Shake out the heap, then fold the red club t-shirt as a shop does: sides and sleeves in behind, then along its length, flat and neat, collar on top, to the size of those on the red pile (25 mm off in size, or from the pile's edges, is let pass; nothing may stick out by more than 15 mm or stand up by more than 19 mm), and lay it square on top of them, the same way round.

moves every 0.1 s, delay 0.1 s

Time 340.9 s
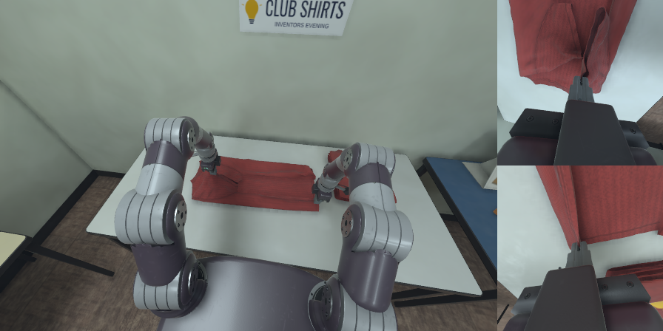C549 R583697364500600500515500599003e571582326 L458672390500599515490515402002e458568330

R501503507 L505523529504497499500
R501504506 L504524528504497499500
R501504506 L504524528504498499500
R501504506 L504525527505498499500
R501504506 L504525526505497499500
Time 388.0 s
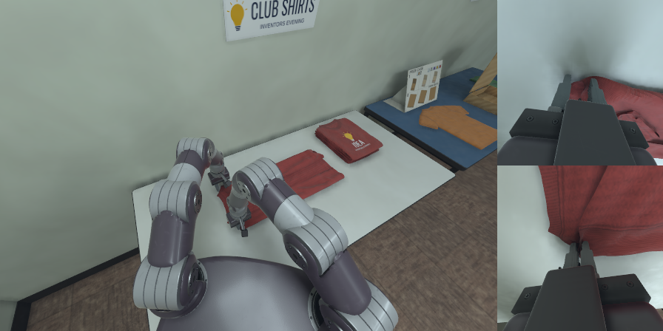C549 R491707337500600500589500546009e507585315 L463706389501600500589499546033e461595345

hold
hold
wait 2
L500495498500500501503
L499489497500500501506
L499485497
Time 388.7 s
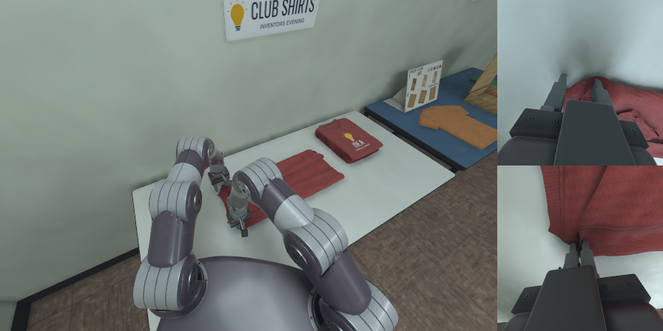C549 R491707337500600500589500546009e507585315 L463704389500600500589500546050e461593345

L500484498
L500490499
hold
hold
hold
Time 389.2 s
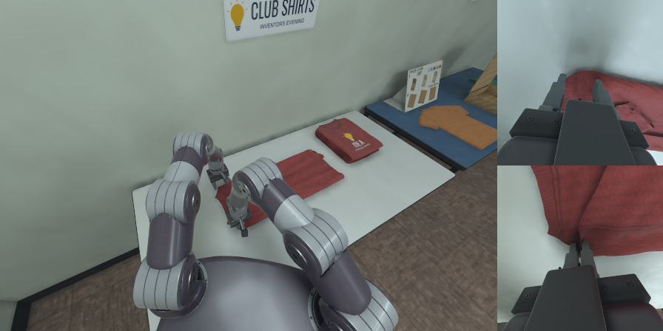C549 R491707337500600500589500546009e507585315 L462700389500600500589500546050e461589344

L501499499
L501500499
L500505499502500497500
L499510498504500493500
L499512497504501492500
L499511498504501492500
L499506499503500495500
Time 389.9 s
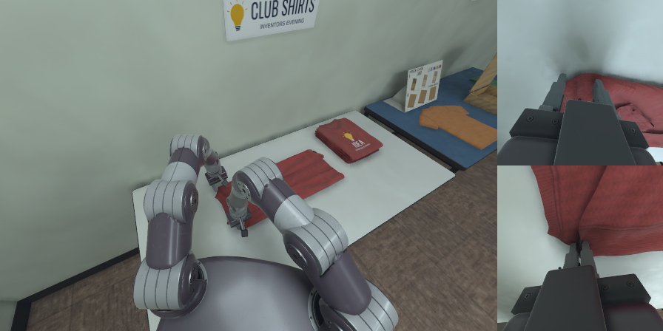C549 R491707337500600500589500546009e507585315 L462705388509599505589490545050e457592344

hold
hold
L501499499
hold
L501501499
L501502500
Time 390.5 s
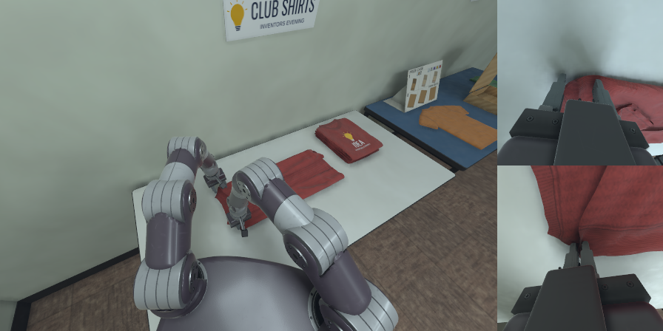C549 R491707337500600500589500546009e507585315 L462706388512599507588486545050e456592344

L501502500
L501502499500500500490
hold
hold
L501502500
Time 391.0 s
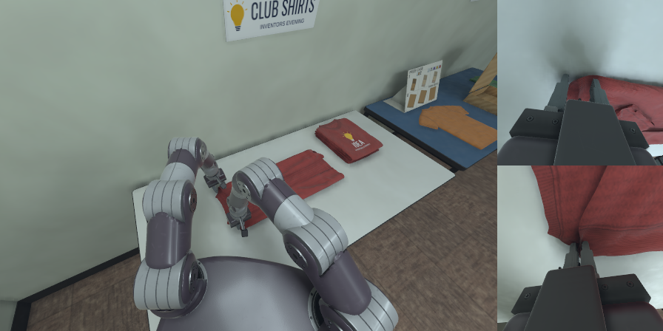C549 R491707338500600500589500546009e507585315 L462707388512599506588487545040e456593344

hold
hold
hold
L501501500
hold
L501502500
hold
hold
L501501500
hold
L501502500
hold
hold
hold
L501501500
hold
L501502500
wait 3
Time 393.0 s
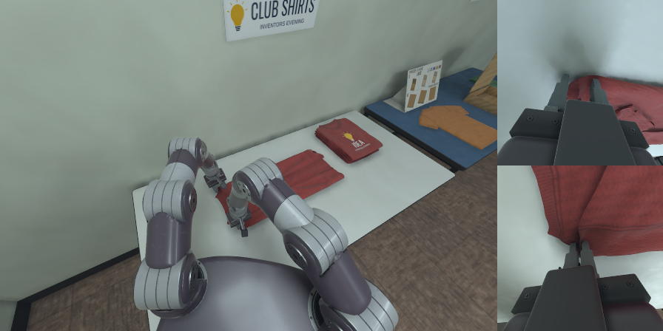C549 R491707338500600500589500546009e507585315 L462707388512599506588487545040e456593345

L501501500
hold
L501502500
hold
hold
hold
L501501500
hold
L501502500
hold
hold
hold
hold
L501501500
hold
L501502500
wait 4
L501501500
hold
L501502500
hold
hold
hold
L501501500501500500490
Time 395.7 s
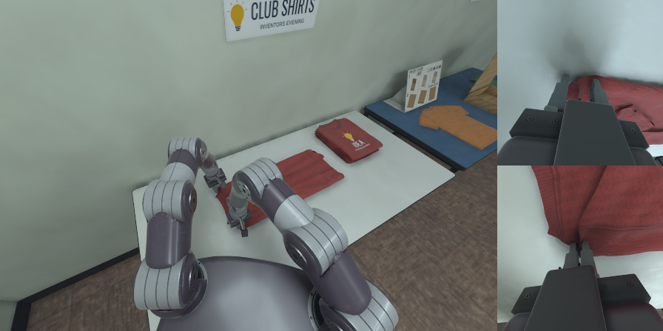C549 R491707338500600500589500546009e507585315 L462707388512599506588487545040e456593345

hold
L501501500
L501502500
hold
L501501500500500500497
L501501500500500500496
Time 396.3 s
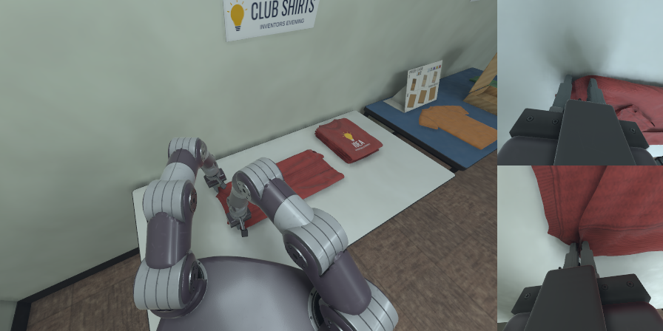C549 R491707338500600500589500546009e507585315 L462707388512599506588487545028e456593345

L501502499
L501502499501500500491
hold
L501501499500500500491
hold
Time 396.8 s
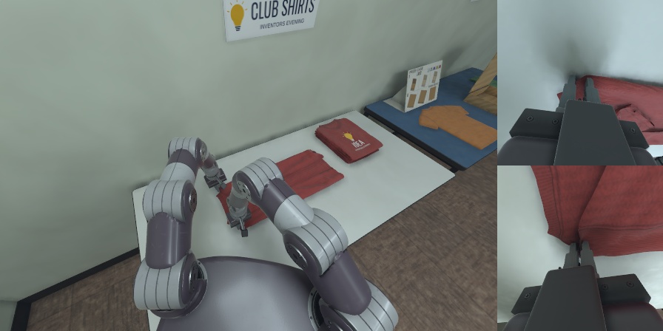C549 R491707338500600500589500546009e506585315 L462707389512599507588486545010e456593344

L500503499500500500495
L500502499500500500495
hold
hold
hold
L500502498500500501490
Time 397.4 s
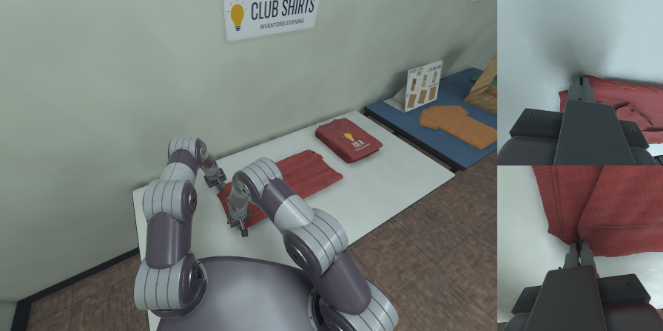C549 R491707338500600500589500546009e506585315 L462707389513599507588486545004e456593344

hold
hold
L500502499500500500500
hold
hold
